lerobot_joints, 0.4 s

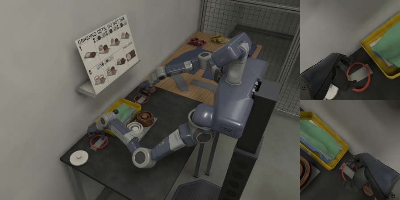R joints 43 81 -100 78 58 -48 42, 623 -207 91, 0 0 -100, 99 11 0, 52, tips 15 13 125, 24 80 126, 6 80 126, -10 40 66, -22 39 60. L joints 31 57 -60 59 36 -59 19, 680 237 61, 0 0 -100, -100 1 0, 51, tips 15 -14 124, 24 -80 125, 6 -80 125, -10 -40 66, -21 -39 60. Torso joints 604. Base. Camera -92 982 1170, 38 -68 -63, -87 -49 1
{"right_j1.pos": 42.7, "right_j2.pos": 80.9, "right_j3.pos": -100.4, "right_j4.pos": 78.0, "right_j5.pos": 58.4, "right_j6.pos": -47.8, "right_j7.pos": 42.5, "right_grip.pos": 54, "right_thumb_x.pos": 14.6, "right_thumb_y.pos": 13.3, "right_thumb_z.pos": 124.6, "right_index_x.pos": 23.8, "right_index_y.pos": 80.1, "right_index_z.pos": 125.6, "right_middle_x.pos": 6.3, "right_middle_y.pos": 79.8, "right_middle_z.pos": 125.7, "right_ring_x.pos": -9.8, "right_ring_y.pos": 40.2, "right_ring_z.pos": 66.0, "right_little_x.pos": -21.5, "right_little_y.pos": 39.0, "right_little_z.pos": 59.8, "left_j1.pos": 31.3, "left_j2.pos": 57.4, "left_j3.pos": -60.3, "left_j4.pos": 58.6, "left_j5.pos": 35.9, "left_j6.pos": -58.8, "left_j7.pos": 19.2, "left_grip.pos": 54, "left_thumb_x.pos": 15.2, "left_thumb_y.pos": -13.6, "left_thumb_z.pos": 124.5, "left_index_x.pos": 24.0, "left_index_y.pos": -80.1, "left_index_z.pos": 125.4, "left_middle_x.pos": 6.4, "left_middle_y.pos": -80.0, "left_middle_z.pos": 125.1, "left_ring_x.pos": -10.1, "left_ring_y.pos": -40.1, "left_ring_z.pos": 66.1, "left_little_x.pos": -21.0, "left_little_y.pos": -39.1, "left_little_z.pos": 59.6, "t1.pos": 603.7, "forward.pos": 0.0, "left.pos": 0.0, "turn_left.pos": 0.0}

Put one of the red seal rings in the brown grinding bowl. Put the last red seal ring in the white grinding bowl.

{"right_j1.pos": 40.5, "right_j2.pos": 78.9, "right_j3.pos": -99.3, "right_j4.pos": 68.2, "right_j5.pos": 59.3, "right_j6.pos": -45.7, "right_j7.pos": 39.6, "right_grip.pos": 54, "right_thumb_x.pos": 14.6, "right_thumb_y.pos": 13.4, "right_thumb_z.pos": 124.6, "right_index_x.pos": 23.8, "right_index_y.pos": 80.3, "right_index_z.pos": 125.7, "right_middle_x.pos": 6.3, "right_middle_y.pos": 80.0, "right_middle_z.pos": 125.7, "right_ring_x.pos": -9.8, "right_ring_y.pos": 40.1, "right_ring_z.pos": 66.1, "right_little_x.pos": -20.9, "right_little_y.pos": 38.8, "right_little_z.pos": 59.3, "left_j1.pos": 31.3, "left_j2.pos": 57.4, "left_j3.pos": -60.3, "left_j4.pos": 58.6, "left_j5.pos": 35.9, "left_j6.pos": -58.8, "left_j7.pos": 19.2, "left_grip.pos": 54, "left_thumb_x.pos": 15.3, "left_thumb_y.pos": -13.0, "left_thumb_z.pos": 124.5, "left_index_x.pos": 24.0, "left_index_y.pos": -80.1, "left_index_z.pos": 125.4, "left_middle_x.pos": 6.4, "left_middle_y.pos": -79.9, "left_middle_z.pos": 125.0, "left_ring_x.pos": -10.2, "left_ring_y.pos": -40.2, "left_ring_z.pos": 65.8, "left_little_x.pos": -21.3, "left_little_y.pos": -39.1, "left_little_z.pos": 58.9, "t1.pos": 603.7, "forward.pos": 0.2, "left.pos": 0.0, "turn_left.pos": 0.0}
